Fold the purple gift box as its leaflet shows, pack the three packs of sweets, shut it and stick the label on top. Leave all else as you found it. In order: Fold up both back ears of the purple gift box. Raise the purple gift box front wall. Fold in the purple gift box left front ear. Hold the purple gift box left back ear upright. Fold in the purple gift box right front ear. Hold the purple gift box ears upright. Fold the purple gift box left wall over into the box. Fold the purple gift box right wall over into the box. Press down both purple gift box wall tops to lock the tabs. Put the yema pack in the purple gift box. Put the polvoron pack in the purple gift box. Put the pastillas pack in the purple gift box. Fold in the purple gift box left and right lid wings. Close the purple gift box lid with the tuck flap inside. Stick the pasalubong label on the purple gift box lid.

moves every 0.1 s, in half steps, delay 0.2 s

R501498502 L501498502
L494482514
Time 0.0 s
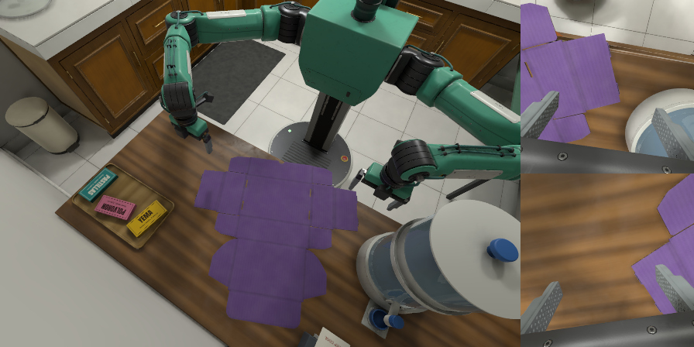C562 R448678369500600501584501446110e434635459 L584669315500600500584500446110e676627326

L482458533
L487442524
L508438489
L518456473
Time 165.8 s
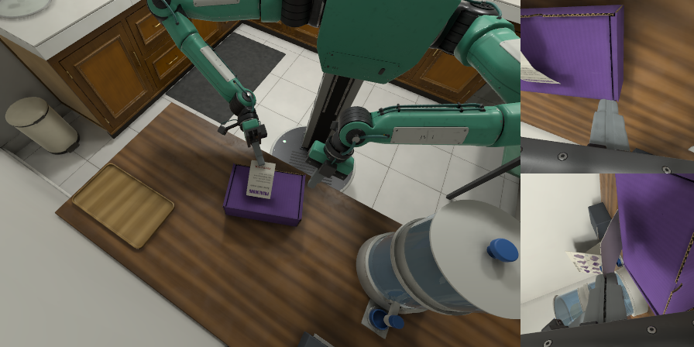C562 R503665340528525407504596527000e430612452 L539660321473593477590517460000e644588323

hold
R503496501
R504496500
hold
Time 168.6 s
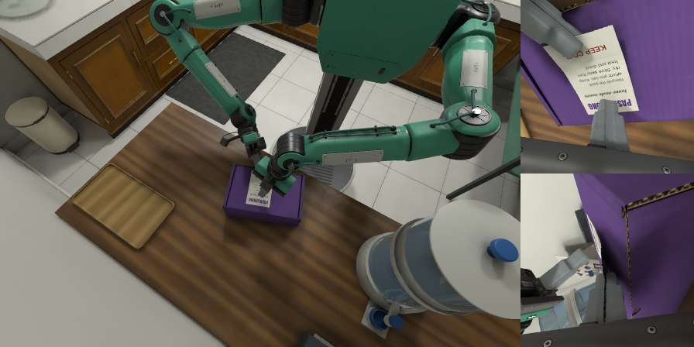C562 R504680338528525407505596527000e431618444 L502680321471595488578516439000e609608330

R503496501500500500508 L503512501
R503496501500500500505
R500494500
R502492504
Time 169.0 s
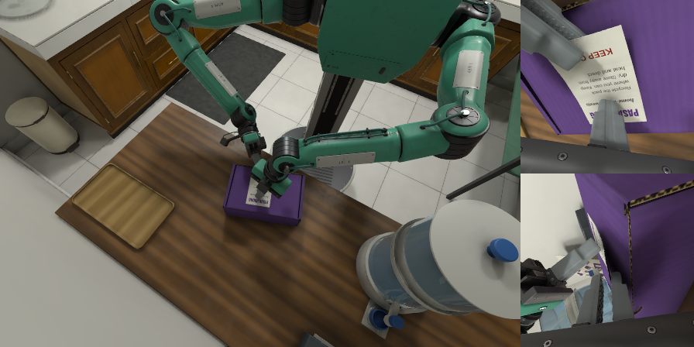C562 R504680339528525407505596527007e431618444 L501683322470595487578517439000e608608331

R500492522
R498490543
R486484553504500500500
R468474553509500500500
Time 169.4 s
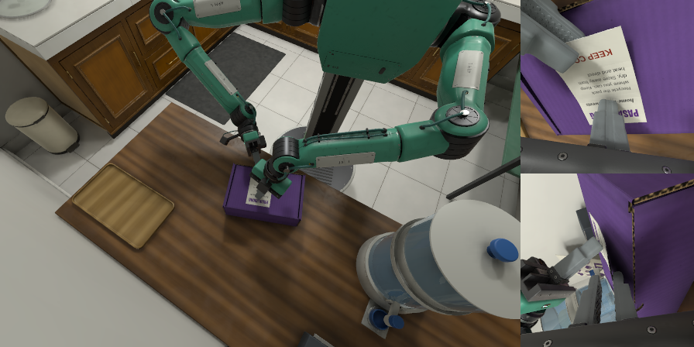C562 R504679341528525407505596527015e431617449 L501683322470595488578517439000e608608331

R443460552517502498500
R424454550522502496508 L504504503
R416458533518502496500 L505488511
R418468515512500497514 L507474523
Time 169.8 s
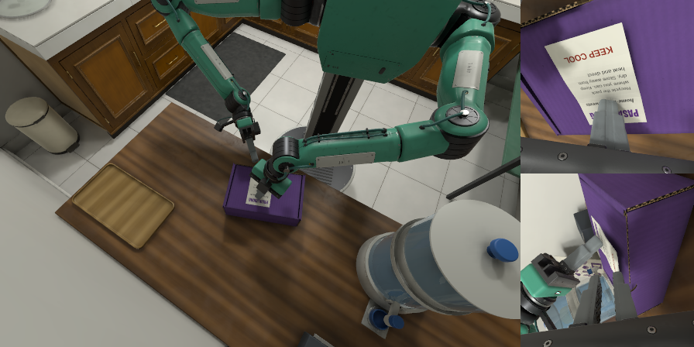C562 R495673352527533410506593536015e432610471 L501683322470595487578517439000e608608331

R437478503508500498500 L508474530
R459484502 L508488531
R468488502504500498500 L508498531
R467488500 L508498531
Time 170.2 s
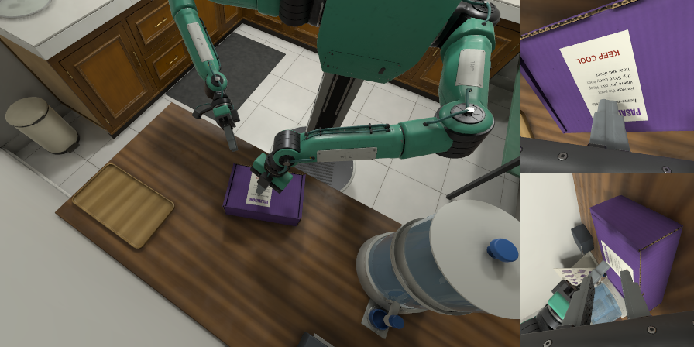C562 R479668356528540413508589544032e435606483 L502680326470595487578516440000e610606330

R468488502504500498509 L508498530
R466488503504500500500 L507500523
R462490505504500500500 L506504517e495498503
R461488503504500500500e503468496 L505506515e494500501
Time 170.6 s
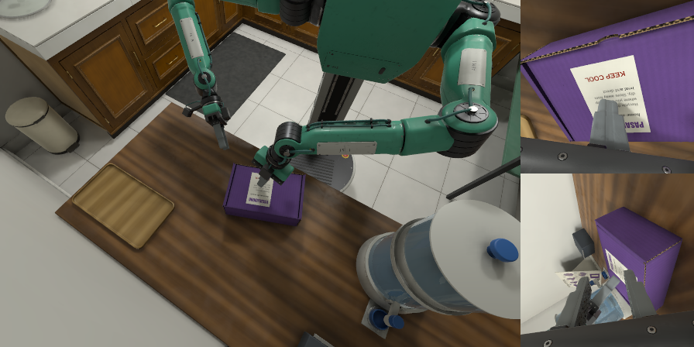C562 R472666356529542414509588546041e435602484 L503680332470595487578516440000e610605330

R463486502e501468493 L503506516e495502503
R475492503504500500500e500476491 L503512512e495508503
Re499492498 L503518507500502500500
L504516505
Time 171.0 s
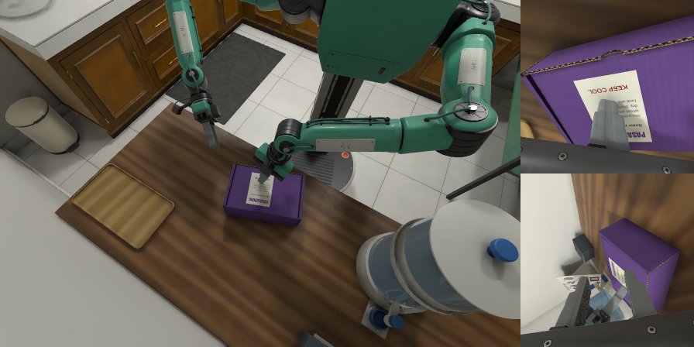C562 R464664356529545415509587549041e436596484 L503681335470595487578517440000e609605330

hold
hold
hold
hold
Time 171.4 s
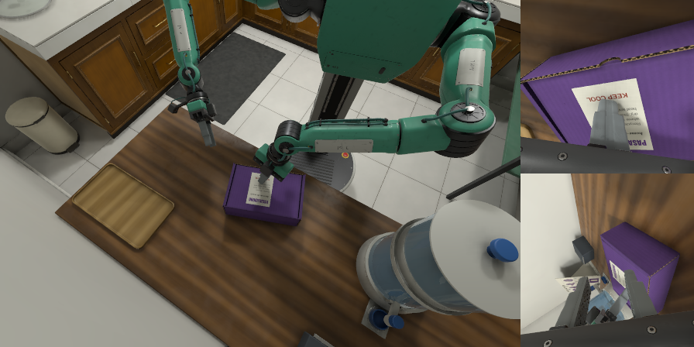C562 R464664356529545416509587549041e436596484 L504683335470595487577516439000e609605330

hold
hold
R504498503
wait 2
R503498501
hold
L504490503
L507464501
L522442500500496500510
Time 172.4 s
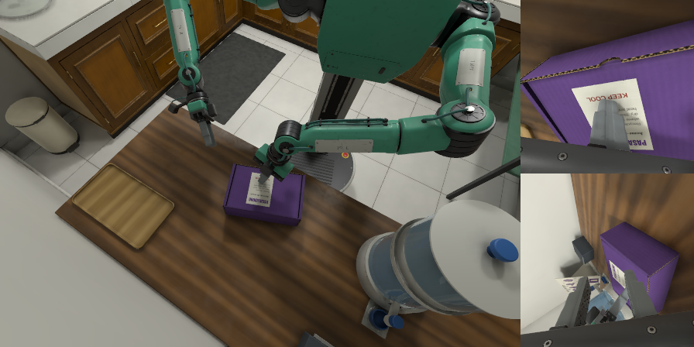C562 R464664356529545416509586549041e436596484 L504683335470595488578516439000e609605330

L551438500499492498500
L578446500499490498523e559454480
L597454498499488498500e576452479
L606456498501486497512e586456481
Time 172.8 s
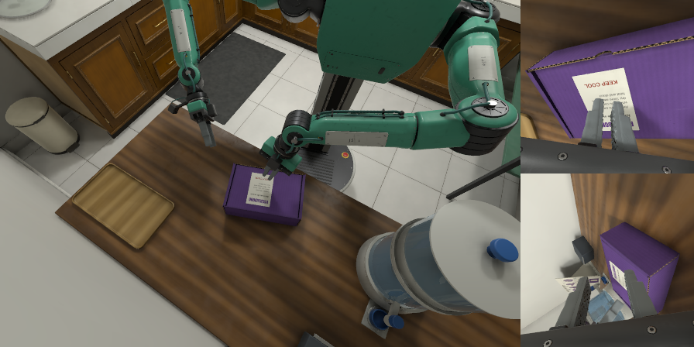C562 R464664356529545416509587549041e436596484 L513672335471595486580515442023e618597327

L608456499500486496500e586460485
L608456499500486496512e584460491
L606456500498486496500
L610456498498484496513
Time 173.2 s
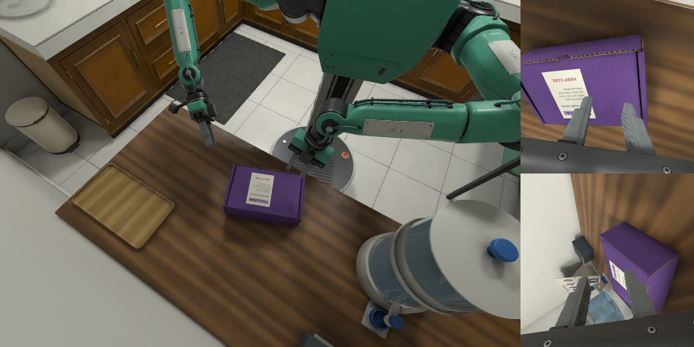C562 R464664356529545416509586549041e436596484 L534663334474595483586514450047e636588324

L608458499500484496500
L589466500500488496500e574472507
L549480501
hold
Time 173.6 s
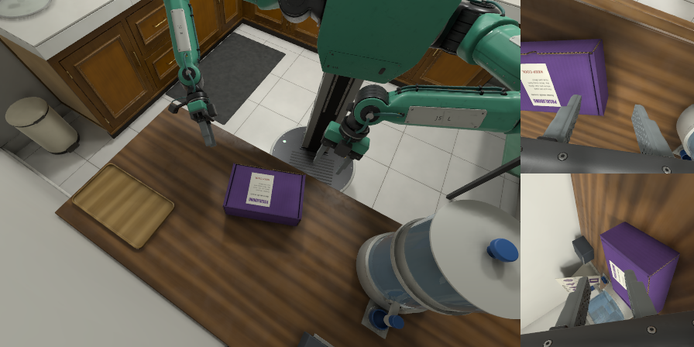C562 R464664356529545416509587549041e436596484 L556654334479595479591511460060e655581324

hold
R501500502
hold
hold
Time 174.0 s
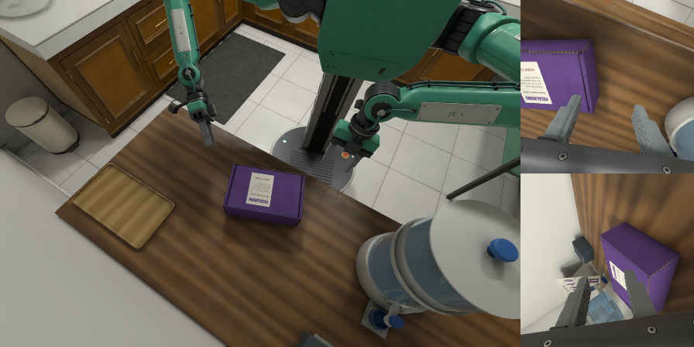C562 R464664356529545416509586549041e436596484 L556654334479596479591511460060e656580325

L506498499
hold
hold
hold
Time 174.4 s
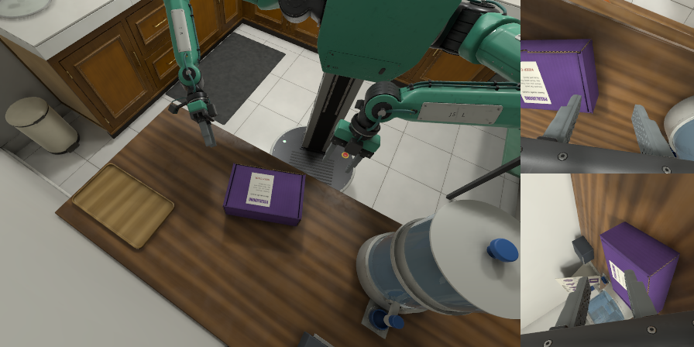C562 R464664356529545416509586549041e436596484 L557654333479596479591511460060e657580325

hold
hold
hold
hold
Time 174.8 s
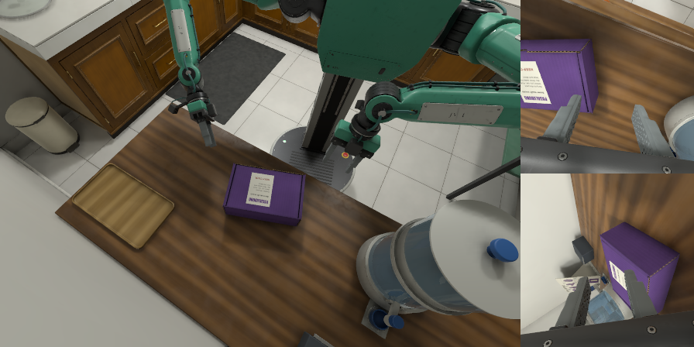C562 R464664356529545416509586549041e436596484 L557654333479596479591511460060e657580325

hold
hold
hold
hold
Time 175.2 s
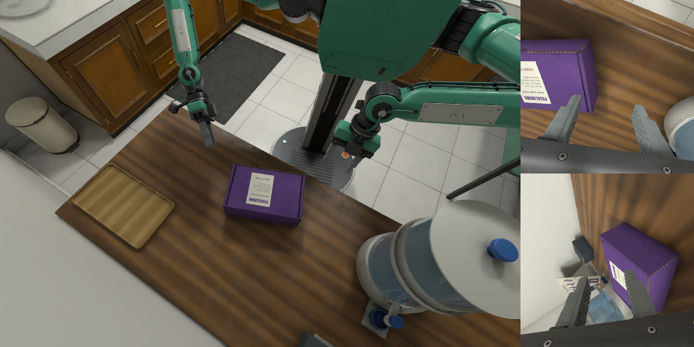C562 R464664356529545416509586549041e436596484 L557654333479596479591511460060e657580325

done
